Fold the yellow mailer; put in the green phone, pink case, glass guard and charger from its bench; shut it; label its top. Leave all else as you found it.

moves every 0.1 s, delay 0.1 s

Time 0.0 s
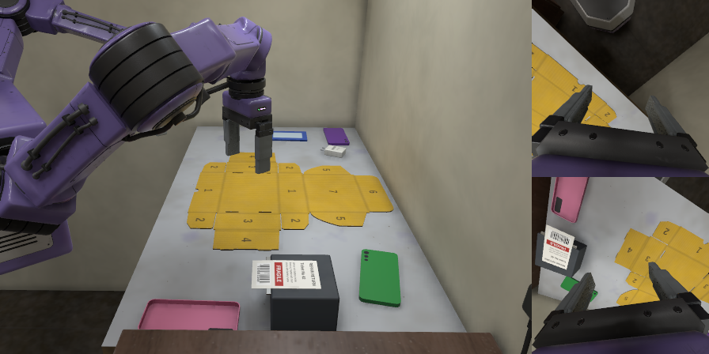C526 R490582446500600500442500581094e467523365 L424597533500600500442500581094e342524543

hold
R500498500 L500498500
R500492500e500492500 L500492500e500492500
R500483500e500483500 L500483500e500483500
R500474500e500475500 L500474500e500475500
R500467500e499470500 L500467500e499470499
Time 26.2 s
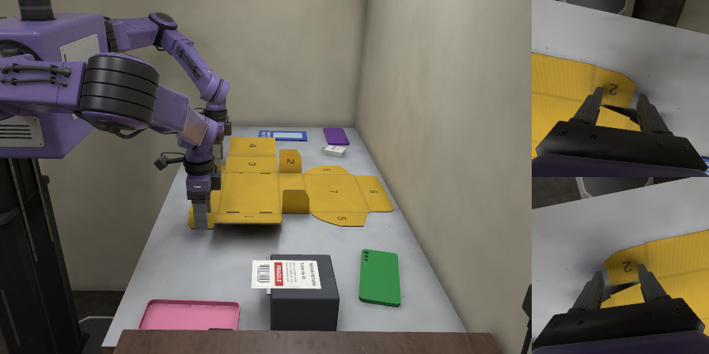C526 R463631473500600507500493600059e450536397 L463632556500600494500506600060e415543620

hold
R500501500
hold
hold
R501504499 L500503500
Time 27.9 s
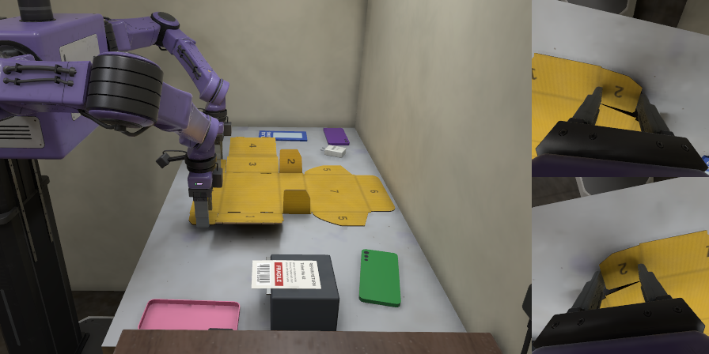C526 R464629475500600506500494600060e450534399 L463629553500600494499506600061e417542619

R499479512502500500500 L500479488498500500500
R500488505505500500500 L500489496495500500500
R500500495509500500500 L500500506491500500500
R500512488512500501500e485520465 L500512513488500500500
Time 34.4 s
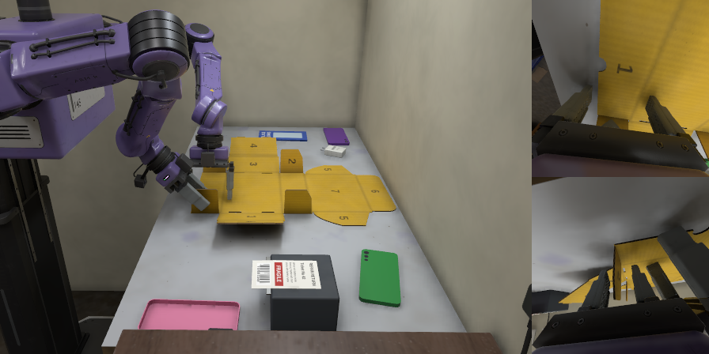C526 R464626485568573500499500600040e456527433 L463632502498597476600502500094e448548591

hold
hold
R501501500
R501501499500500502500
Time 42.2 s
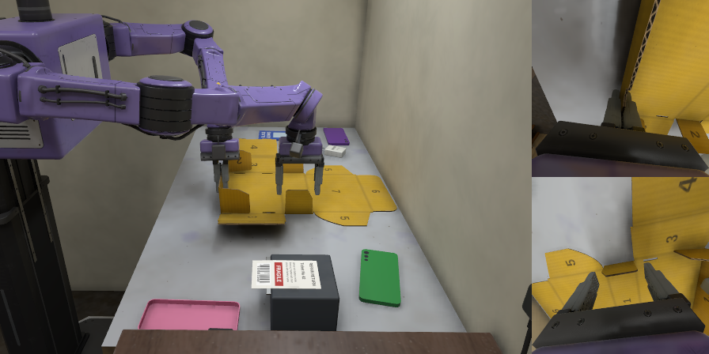C526 R519621484500600500400500500080e457551431 L472628502504597476600496501007e448546592

R494514499e498508492
R491503500
R490496499
R489492500
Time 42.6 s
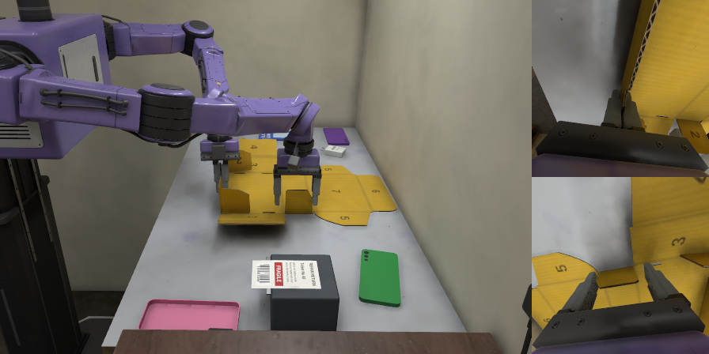C526 R517625484500600500400500500080e457553428 L472628502504597476600496501007e448546592

R487491500
R484490501
R482489501
R479489500
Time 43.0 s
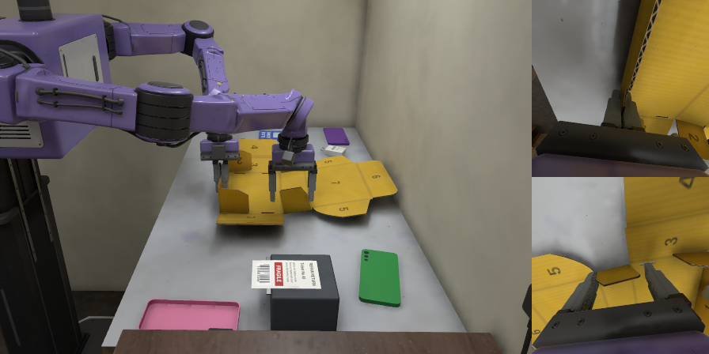C526 R514622484502600500400502500081e457550424 L471628502503597475600497499007e448546592

R476490500
R472492500
R470494500e497496481
R467498500
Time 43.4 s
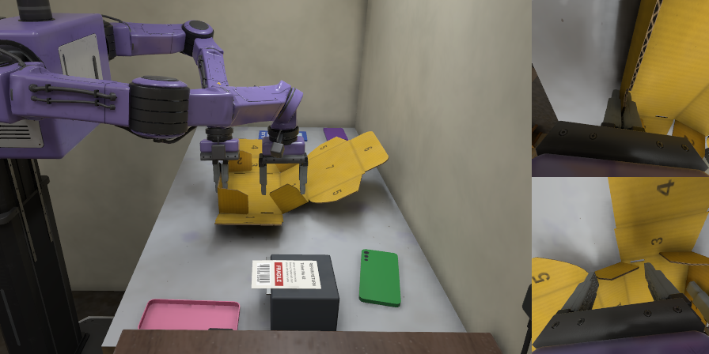C526 R508617484503600500400503500081e456546418 L471628502503597475600497499007e448546592

R466502499
R466507499
R469511499
R474513499
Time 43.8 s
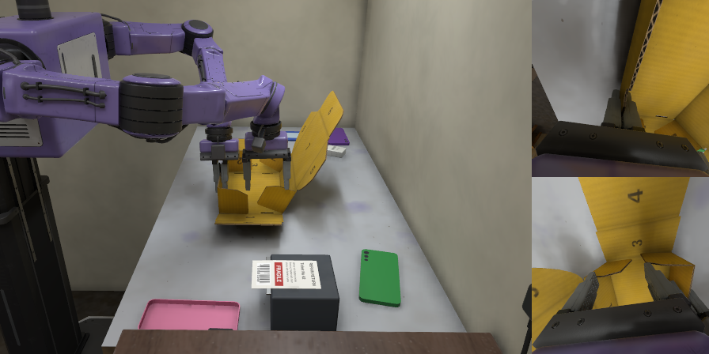C526 R499615484503600500400503500080e456545413 L471628502503597475600497499007e448545592

R480513499
R488512503
R489512510
R489512516e502508511 L504506500
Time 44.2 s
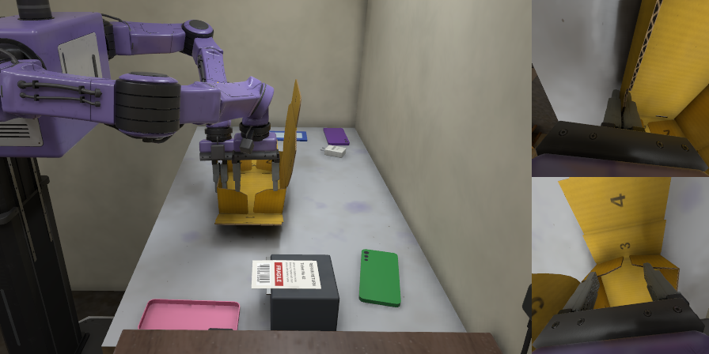C526 R494616484502600500400502500078e455544411 L471628502503597475600497499007e448545592

R491512518e502511513 L505503500501499501515
R492512514e502508511
Re501506506 L505502499
L502500499
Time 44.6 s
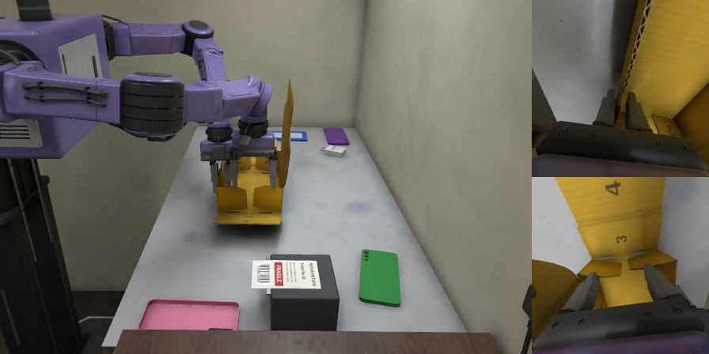C526 R492616488501600499400501499079e456545415 L472628502503597476600497500022e449546591

R497511502 L502497500500499500500
L502479500499495501500
L502459501499490503500e495478507
L503448507499485504500e491472513
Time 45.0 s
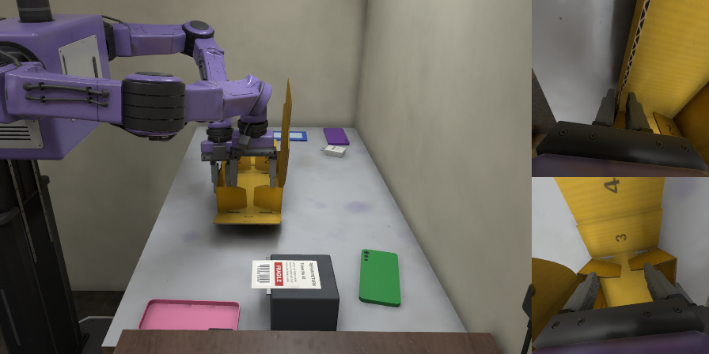C526 R492616489501600500400501500079e456545415 L472627502503597476600497501022e449545591

L504449517499482505496e486474517
L506464533500480506500e478482527
L508479549499478506494e468491536
L510492560499477507500e463498538
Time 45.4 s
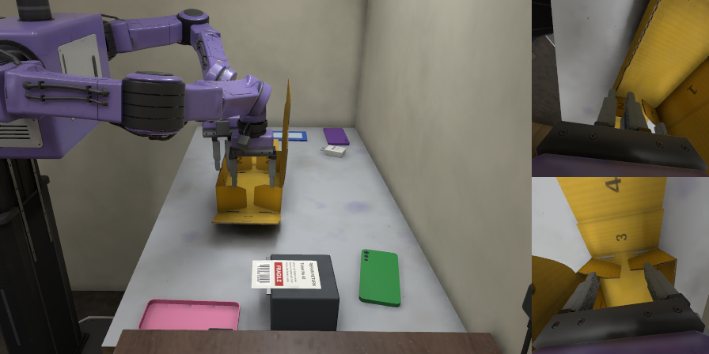C526 R492616489501600500400501500079e456544415 L473611508503597476598503522016e442537600

L510499566499476507497e459502538
L511501567499476507500e458503535
L510502568500476507497e458505531
L510502568500476507500
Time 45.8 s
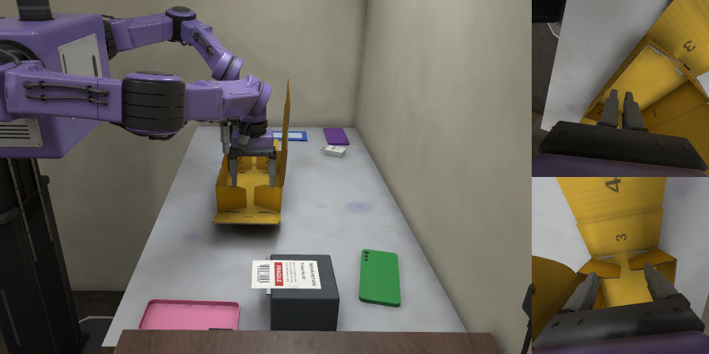C526 R492616489501600500400501500079e456544415 L477610529502597475588510546010e429537612

L510502568500476507500
L511502568500476507500
L511502568500476507497
L511502568499476507500
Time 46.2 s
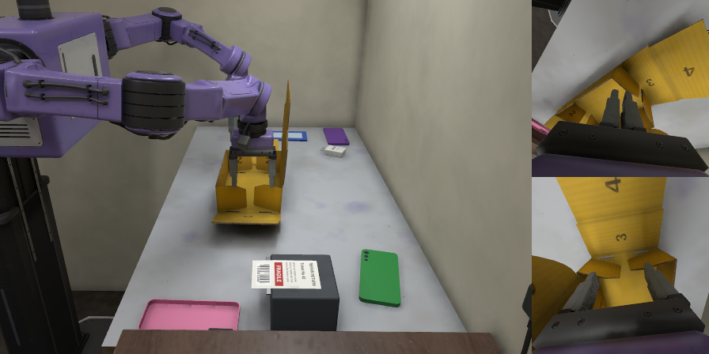C526 R492616489501600500400501500079e456544415 L480610548502597475574515565010e420538617

L511502568499476507500
L511502568500476507500
L511503567500476507495
L511507560500476507500e489506504
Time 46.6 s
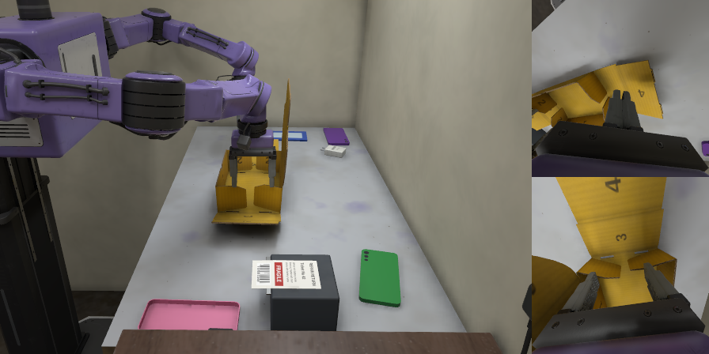C526 R492616489501600500400501500079e456544415 L484610572501597475550521584000e410539622

L511514550500477506500
L511527530500477506500
L512539511500476506500
L512549497500476507500
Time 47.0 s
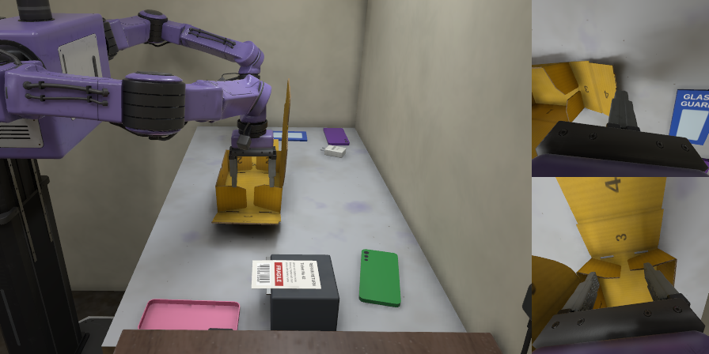C526 R492616489501600500400501500079e456545415 L487614586500597475529524593000e409541622

L512552490499477506500
L508540490500483504500
L505524494500490502500
hold
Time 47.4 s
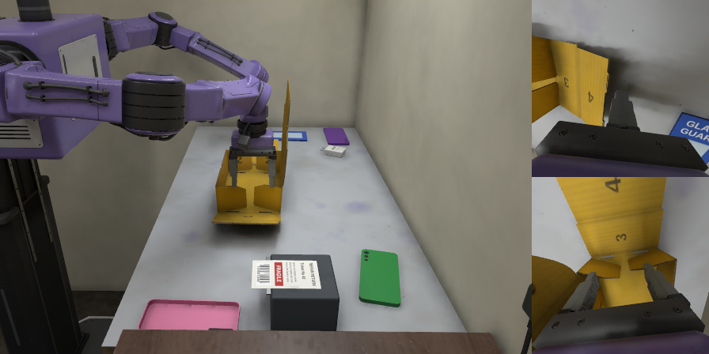C526 R492616489501600500400501500079e456545415 L490629584500597474503526597000e417543619

L502504499
L501502499
hold
hold
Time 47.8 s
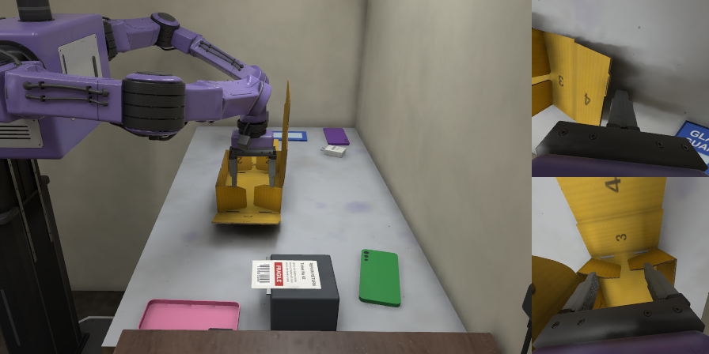C526 R492616489501600500400501500079e456545415 L491631584500597474500526597000e418543619

hold
L502501500
hold
L502501499
L502501499
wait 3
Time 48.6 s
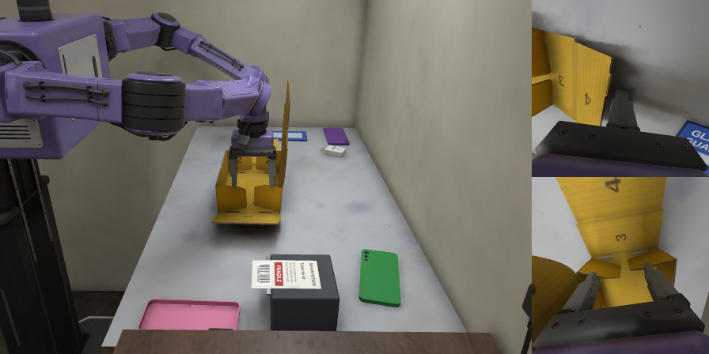C526 R492616489501600500400501500079e456545415 L491631583500597474500526597000e418543619

L504500496500502500500
L506497491499504500500
L506482483495504500500
L504466477491502501500
L502454471488501501500e491495505
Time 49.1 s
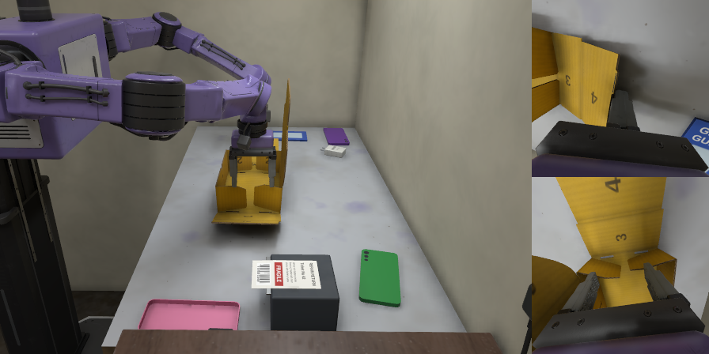C526 R492616489501600500400501500079e456545415 L492629580500596472503528596000e419543618

L502451467488500500500
L501453463490500500500
L501456459493500500500
L501461455498500501500
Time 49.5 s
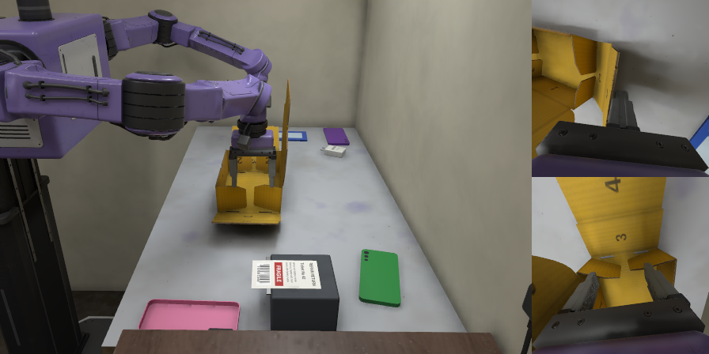C526 R492616489501600500400501500079e456545415 L492613570499592461503539592000e417541619

L501468452502500500510
L503480449505500497500
L505494447507500492532
L507511451509499487500e520498489
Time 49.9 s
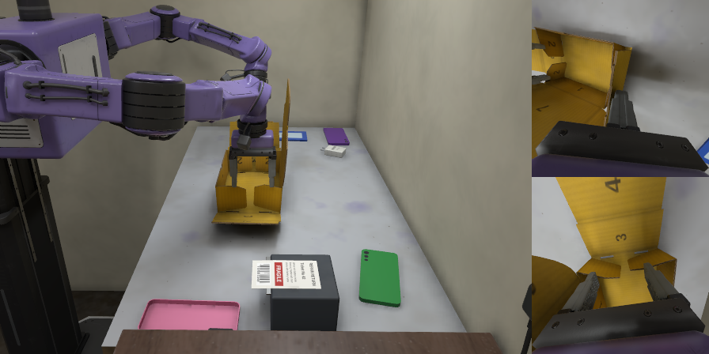C526 R492616489501600500400501500079e456545415 L492604555501593463503537593000e420537617

L508527457510499483540
L509540468511498481540
L509546479512498479520
L508547491513497480500
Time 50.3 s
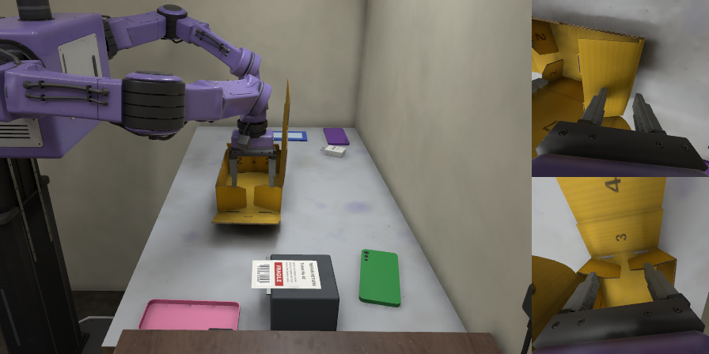C526 R492616489501600500400501500079e456545415 L494612542518595474507525597057e426536614

L507543499515496481493
L506540506516495482500
L505536510516494483493
L504529510512495488500
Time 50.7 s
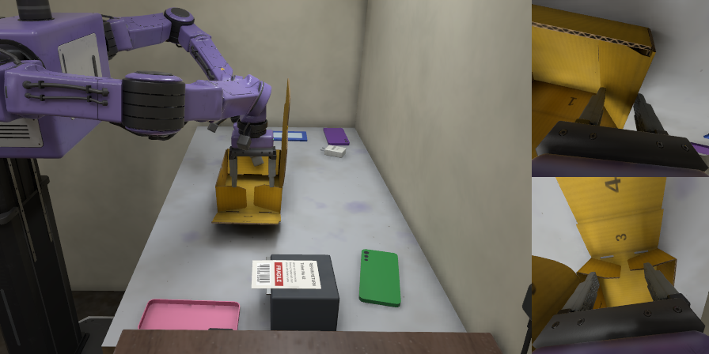C526 R492616489501600500400501500079e456545415 L496625541539592490506508599044e432539610

L503520509
hold
L501506504
hold
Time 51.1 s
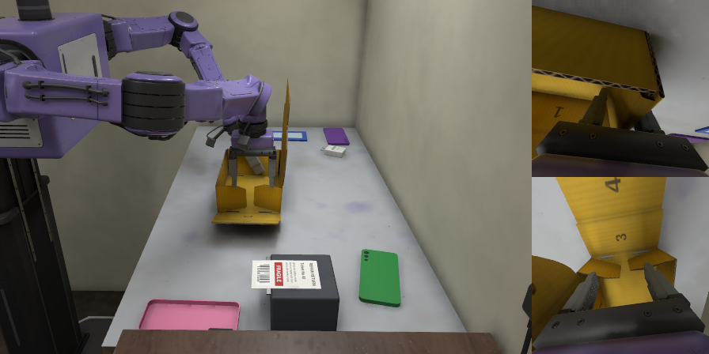C526 R492616489501600500400501500079e456545415 L496630543547588498503501600044e434541608

L501505503501500500460
L501504503501500500460
L501504505501500501464
hold
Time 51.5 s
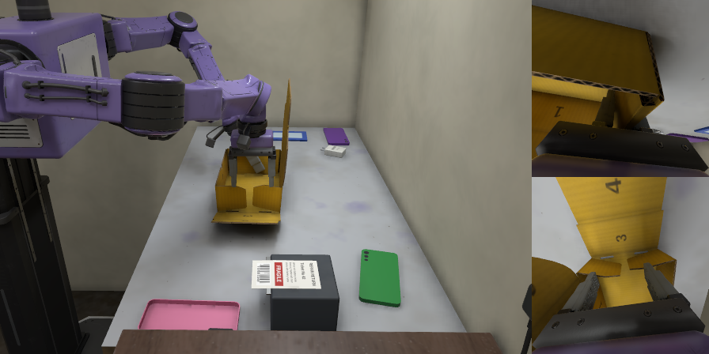C526 R492616490501600500400501500079e456545415 L496630544548588497503501600013e433542609

hold
L501505498501500501500
hold
hold
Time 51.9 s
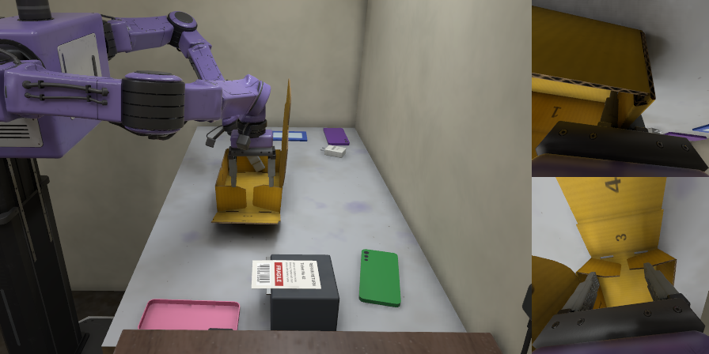C526 R492616490501600500400501500079e456545416 L496630544548588499503500600013e434541609

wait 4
L501507498500500501509
L501509498e501505499
L501512498e501509499
L501514498e502507499
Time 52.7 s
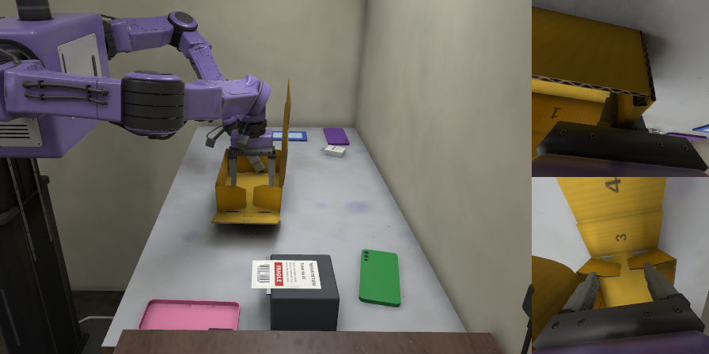C526 R492616490501600500400501500079e456545415 L496630544548588499503500600014e434542608

L501516498e503506498
L501517498499500501510e503508497
L502516498499500500504e503508497
L502514499
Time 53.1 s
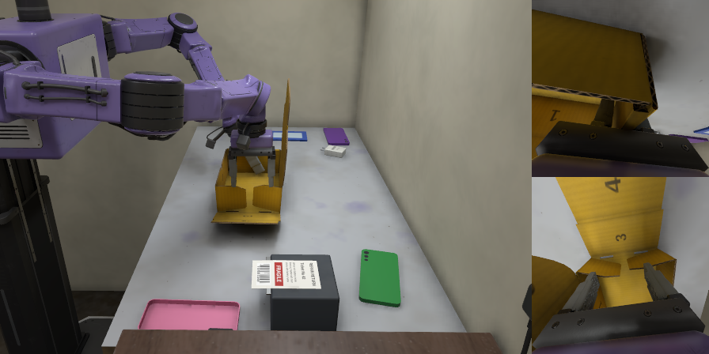C526 R492616490501600500400501500079e456545416 L496632544546589498504500600024e434543608

hold
R499509499500501501500 L503513500501499498500
R497498498501507502500
R494486496502514503494 L503512500
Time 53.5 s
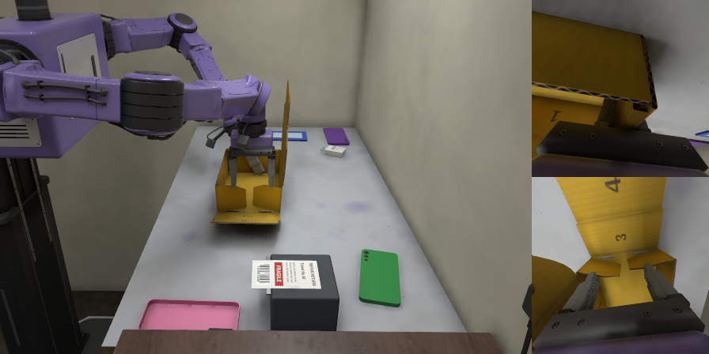C526 R492616490501600500400501500079e456545416 L496632544545589497504501600018e434543608

R495480490503520504500e496487483 L503506500
R500479482503523504491e494487476 L503500500501499498482
R503487473503524504500e493492473 L503499500
R505494466503524504490e490495467 L503499500501499497500
